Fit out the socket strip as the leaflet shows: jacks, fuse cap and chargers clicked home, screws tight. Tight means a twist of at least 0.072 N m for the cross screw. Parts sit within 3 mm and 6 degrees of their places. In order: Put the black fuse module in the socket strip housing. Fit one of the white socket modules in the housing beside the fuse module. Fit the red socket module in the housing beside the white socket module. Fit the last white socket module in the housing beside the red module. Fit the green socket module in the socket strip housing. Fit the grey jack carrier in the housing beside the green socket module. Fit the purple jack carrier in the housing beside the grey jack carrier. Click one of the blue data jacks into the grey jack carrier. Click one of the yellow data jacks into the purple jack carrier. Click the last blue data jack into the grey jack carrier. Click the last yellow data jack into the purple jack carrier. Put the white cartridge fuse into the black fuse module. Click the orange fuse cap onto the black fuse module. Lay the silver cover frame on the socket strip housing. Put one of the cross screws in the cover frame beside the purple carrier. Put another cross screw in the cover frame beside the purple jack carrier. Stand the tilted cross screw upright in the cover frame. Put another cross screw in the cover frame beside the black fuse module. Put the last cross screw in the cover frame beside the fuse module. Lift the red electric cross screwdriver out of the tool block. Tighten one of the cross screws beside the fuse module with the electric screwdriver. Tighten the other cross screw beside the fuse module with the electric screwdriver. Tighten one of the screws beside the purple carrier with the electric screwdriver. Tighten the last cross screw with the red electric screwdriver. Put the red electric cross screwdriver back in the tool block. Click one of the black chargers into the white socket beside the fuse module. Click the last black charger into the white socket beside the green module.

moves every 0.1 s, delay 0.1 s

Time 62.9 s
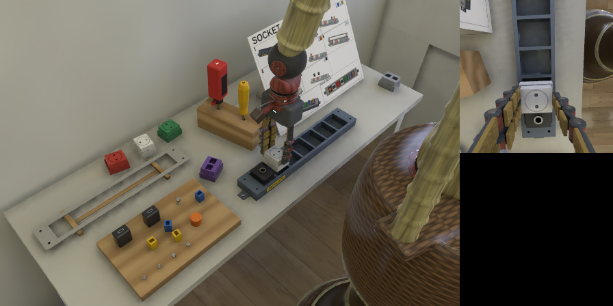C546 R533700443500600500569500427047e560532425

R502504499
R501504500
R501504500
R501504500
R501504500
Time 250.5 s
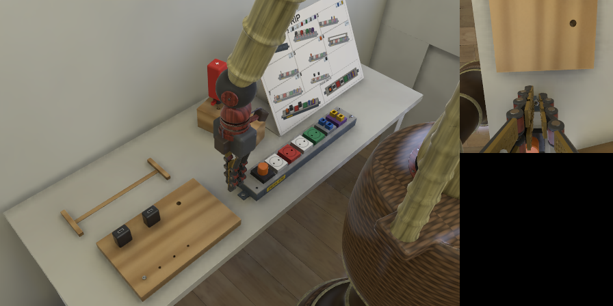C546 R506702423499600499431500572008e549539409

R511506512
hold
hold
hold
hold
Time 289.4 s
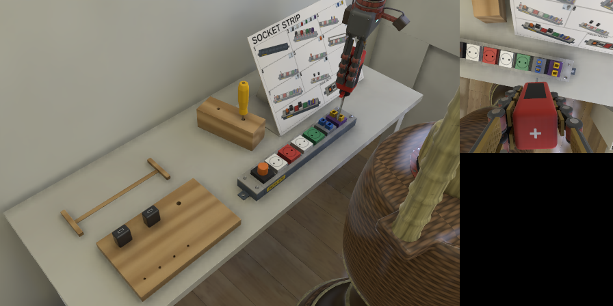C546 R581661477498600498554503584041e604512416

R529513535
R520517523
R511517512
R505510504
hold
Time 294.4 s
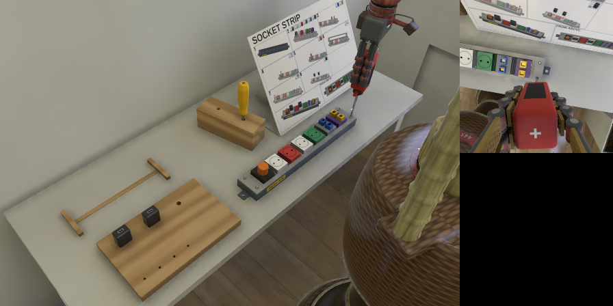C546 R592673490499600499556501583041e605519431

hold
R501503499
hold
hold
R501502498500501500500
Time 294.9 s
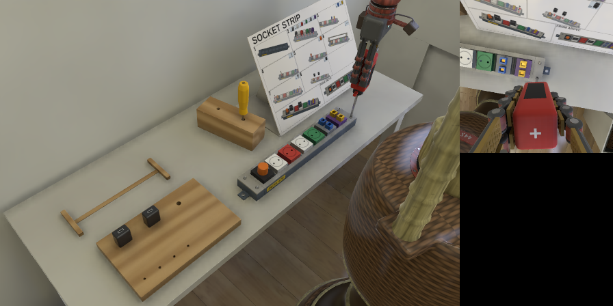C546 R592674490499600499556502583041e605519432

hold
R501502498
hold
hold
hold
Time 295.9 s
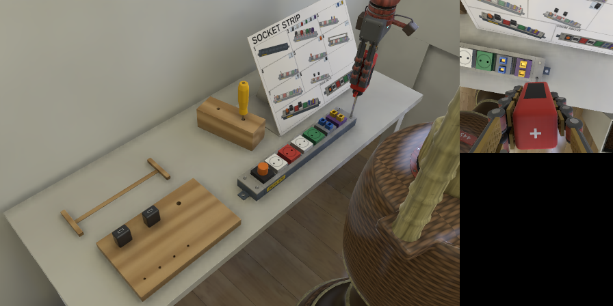C546 R592674490500600500554501584041e604519431

hold
hold
R501493500
R501488500
R500480501
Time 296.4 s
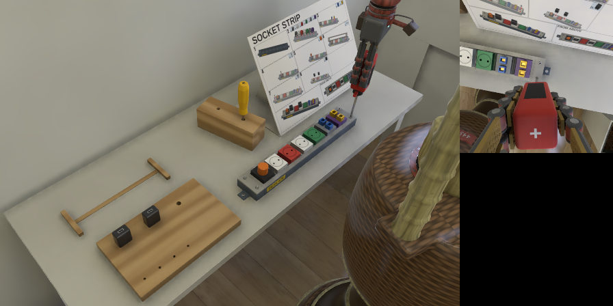C546 R592674490499600499554501584041e605519431

R497472504
R489471514500501500500
R482490518499498499500
R482505520
R488511514499499500500
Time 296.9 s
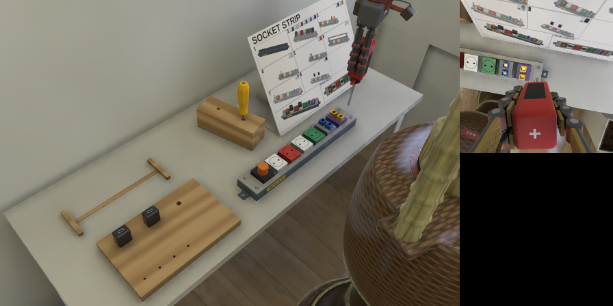C546 R588666494500600499554501584041e603517430

R496507505
hold
R502496497
hold
hold
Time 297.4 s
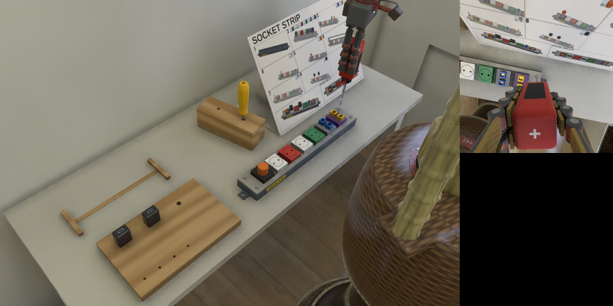C546 R585669498500600498554502584041e601520434

hold
R500498500
hold
R501498499
hold
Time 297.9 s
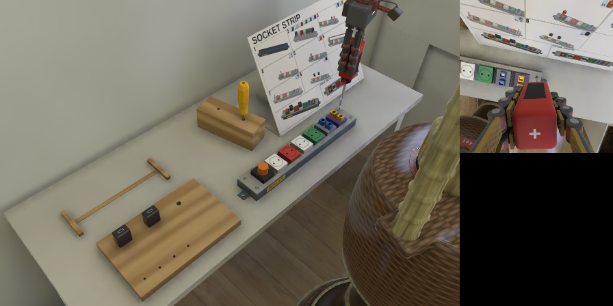C546 R585670498500600498554502584041e601520435

hold
hold
R500499499
R500501498
R500503498
R500503498
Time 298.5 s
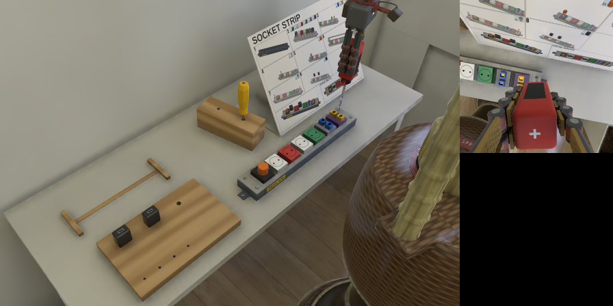C546 R585671498500600498554502584041e601521436

R501503499
R501503499
R501503500
R501504499
hold
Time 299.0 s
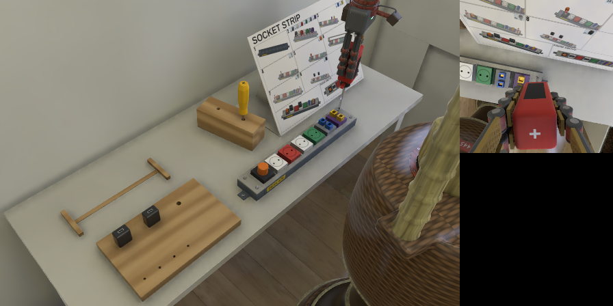C546 R585673498500600498554502584041e601522437

hold
hold
R501503499
hold
hold
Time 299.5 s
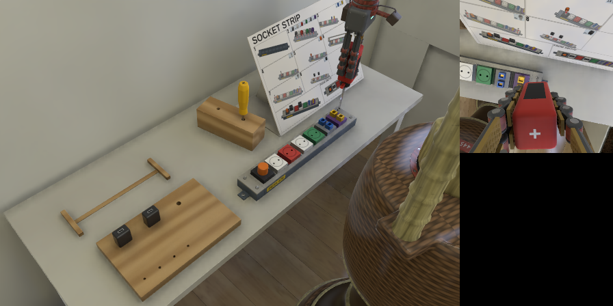C546 R584673498500600497554502584041e601522437

hold
R501503498501501500500
hold
hold
R501502499500500500500
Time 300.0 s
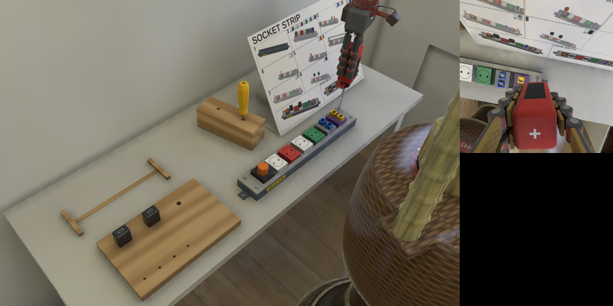C546 R584673498500600498554502584041e601522437

R501503499
hold
hold
hold
hold
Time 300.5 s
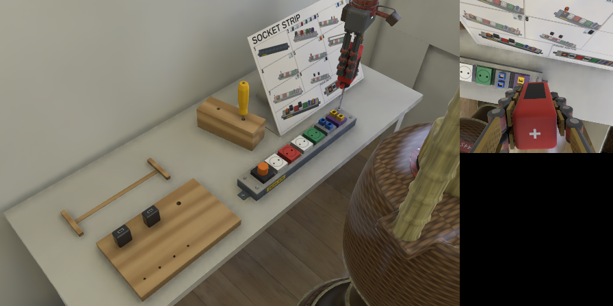C546 R584673498500600498554502584041e601522437

hold
R501503499
hold
hold
R501503498501501500500
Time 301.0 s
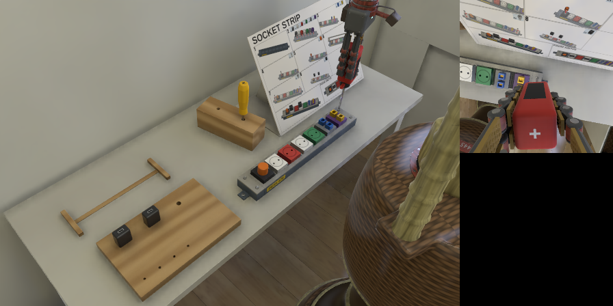C546 R584673498500600497554502584041e600522438

hold
hold
R501503499
hold
R501503499
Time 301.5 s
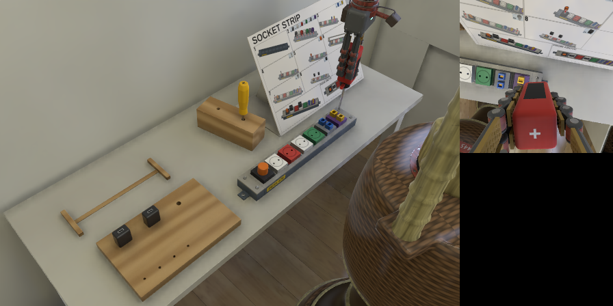C546 R584673498500600498555502584041e600522437

hold
hold
hold
R501503499500501500500
hold
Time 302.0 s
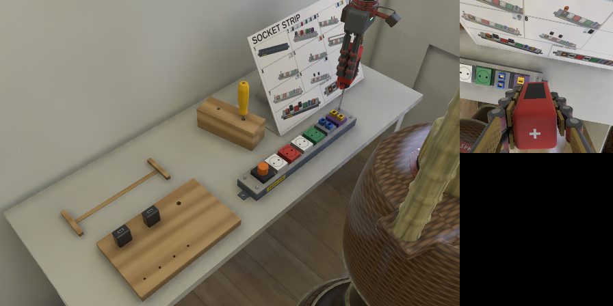C546 R584674498500600498555502583041e600522438

hold
hold
hold
R501503498
hold
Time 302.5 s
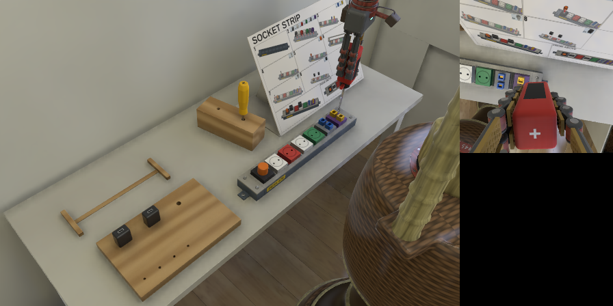C546 R584674498500600497555502583041e600522438

hold
hold
hold
R501498499500500500500
hold
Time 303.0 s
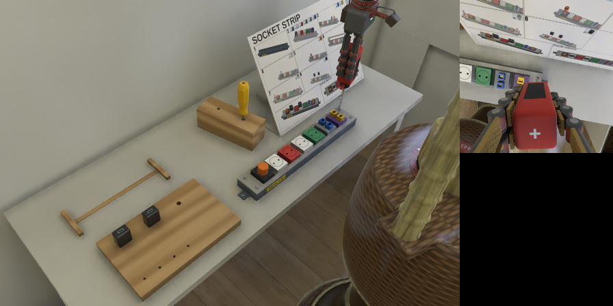C546 R584674498500600498554502584041e600522438

hold
hold
hold
R501492499
R501485499
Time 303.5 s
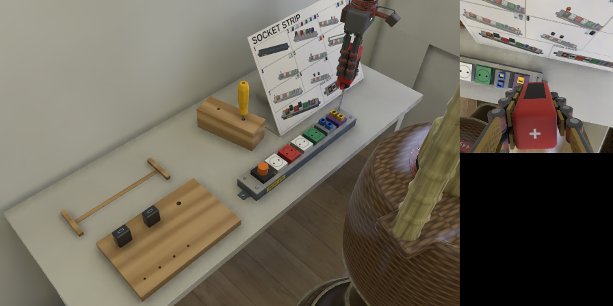C546 R584674498500600498553502585041e600522437

R501471500
R501454500
R501440499
R500444498
R497443501
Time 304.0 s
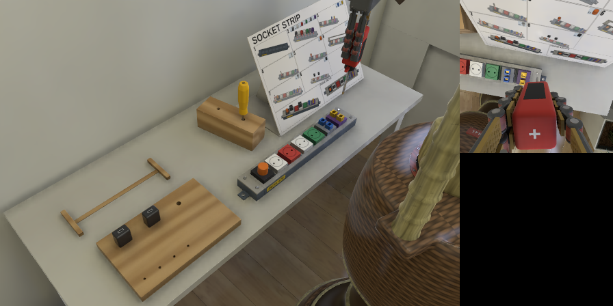C546 R585656497500600498555501584041e603515427

R493444500
R483447495
R472451489
R461462485
R453473483
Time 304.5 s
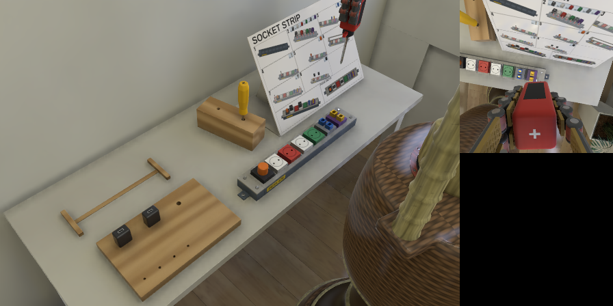C546 R573627494501600498555501583041e605507410

R448483482
R447490481
R447495481499499501500
R446497482
R445497484
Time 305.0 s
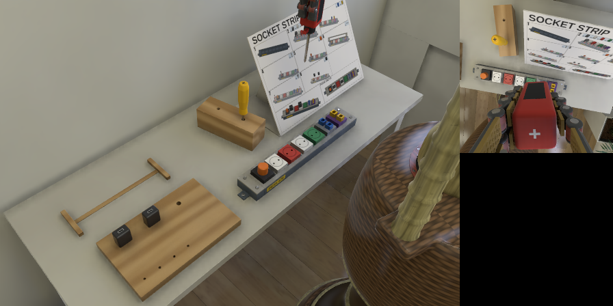C546 R545623485502600498554501584041e598507410

R445498486
R444498491
R444498496
R445499504
R447502510500499501500
